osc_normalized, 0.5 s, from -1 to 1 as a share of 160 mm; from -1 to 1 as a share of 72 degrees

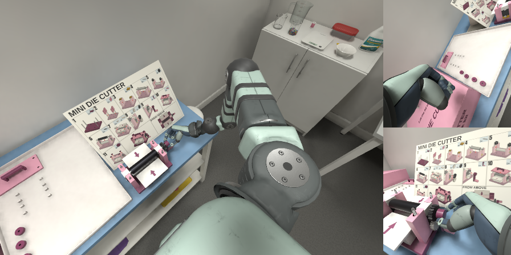R 433 -235 80, 4 83 -55, 100 -3 2, 7, tips 13 25 104, 13 51 105, 5 38 53, -9 36 47. L 387 413 249, -1 -1 -100, -94 35 0, 0, tips 18 -36 68, 15 -37 104, 5 -36 63, -9 -34 56. Base. Head -45 56. Camera 104 -50 740, 39 -39 -83, -71 -71 0

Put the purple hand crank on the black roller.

[0.002, 0.004, -0.005, 0.000, 0.000, 0.000, 0.79, -0.005, -0.084, 0.025, -0.013, 0.086, 0.025, 0.000, 0.000, 0.000, 0.000, 0.000, 0.000, 0.000, 0.000, 0.000, 0.000, 0.000, 0.000, 1.00, 0.000, 0.000, 0.000, 0.000, 0.000, 0.000, 0.000, 0.000, 0.000, 0.000, 0.000, 0.000, 0.000, 0.000, 0.000, 0.000, 0.000]
